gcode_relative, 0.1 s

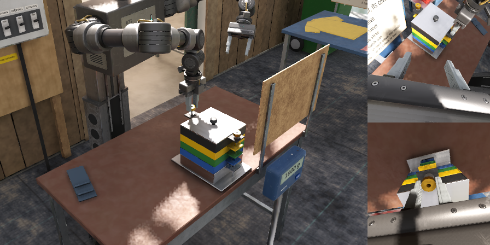R 437 -53 241, -1 1 -100, 16 99 0, 29. L 487 210 399, 20 -67 -71, -96 -28 0, 71. Base. Camera 1167 -1180 1049, -47 69 -55, 82 57 1

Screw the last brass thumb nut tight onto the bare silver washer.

T1 G91 G1 X0.0 Y0.0 Z0.0 A0.0 B0.0 C0.0 S22.6
